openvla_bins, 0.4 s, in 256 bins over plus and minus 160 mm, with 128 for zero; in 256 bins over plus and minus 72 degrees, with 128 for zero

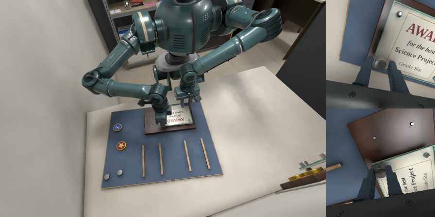R 0 65 718, 9 58 81, 1 -81 59, 21. L 119 -24 769, 8 59 81, -97 22 -6, 30. Base. Camera 685, -8 -58 -81

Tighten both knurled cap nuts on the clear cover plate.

128 128 128 128 128 128 0 128 128 128 126 110 104 70 128 128 128
